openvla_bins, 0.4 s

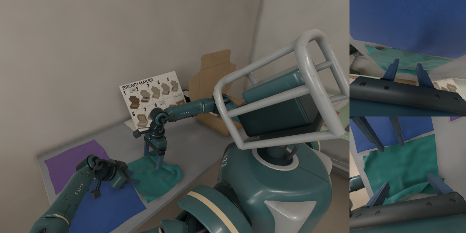R -101 192 784, -18 92 35, -60 -38 70, 100. L -170 252 723, 50 43 75, -62 -43 66, 46. Base. Camera 624, -2 -86 -52

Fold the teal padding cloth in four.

128 130 129 128 128 128 231 128 129 129 128 128 128 106 128 128 128
